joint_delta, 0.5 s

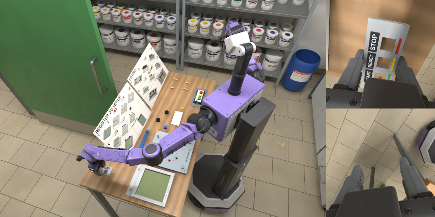R joints 131 13 -43 78 48 -70 73, 484 -564 132, 0 0 -100, -95 31 0, 62. L joints 144 90 25 55 -53 -97 -153, 352 748 58, 0 -1 -100, -55 84 -1, 53. Torso joints 790. Base. Camera -354 818 1321, 49 -39 -78, -67 -75 -4

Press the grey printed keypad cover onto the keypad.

R500500500501500501499500 L409836899926413129919490 B500500500
